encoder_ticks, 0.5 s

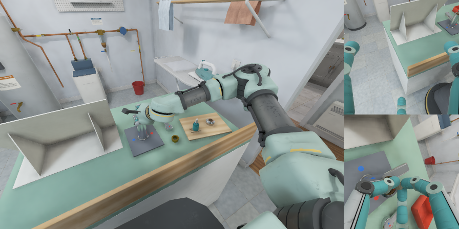R joints 100 36 -111 117 -164 68 -52, 613 -99 153, 76 24 -60, 55 -74 40, 6, tips 0 -12 145, 7 4 143, -10 7 146. L joints 154 26 74 124 -65 -134 4, 212 502 330, 82 -26 -51, -4 -92 40, 142, tips 0 82 147, 71 -41 147, -71 -41 147. Torso joints 369. Base. Head -25 39. Camera 103 -35 555, 71 -33 -63, -42 -91 0
3187,2462,789,3377,181,2817,1461,6,0,-12,145,7,4,143,-10,7,146,3796,2347,2890,3454,1306,524,2093,142,0,82,147,71,-41,147,-71,-41,147,369,0,0,2048,1768,2487

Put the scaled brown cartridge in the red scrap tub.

3256,2468,810,3382,275,2823,1414,0,0,-7,143,5,3,142,-3,1,142,3796,2348,2889,3454,1305,523,2093,142,0,82,147,71,-41,147,-71,-41,147,369,0,0,2048,1768,2487
